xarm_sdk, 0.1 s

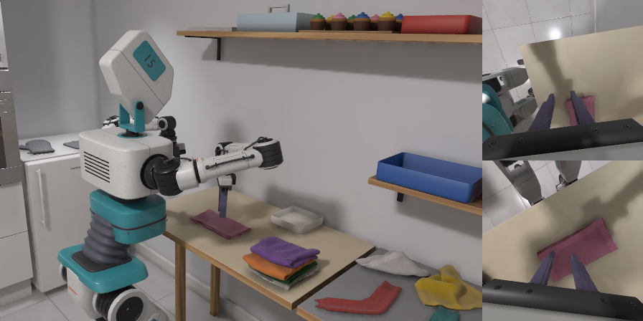R 385 -127 866, 1 6 -100, 61 79 5, 42. L 352 140 923, 0 -18 -98, 100 -2 0, 40. Base. Camera -655 -1190 1514, 70 65 -28, 69 -72 4
right.set_servo_cartesian([385.5, -127.0, 866.1, 176.9, -1.5, 142.3])
right.set_gripper_position(279)
left.set_servo_cartesian([351.8, 140.3, 923.4, 179.8, 10.3, 89.0])
left.set_gripper_position(267)
base.move(0.0, 0.0, 0.0)

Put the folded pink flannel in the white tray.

right.set_servo_cartesian([392.5, -116.9, 861.1, 177.1, -0.8, 150.3])
left.set_servo_cartesian([354.8, 151.3, 931.4, 179.8, 10.2, 89.0])
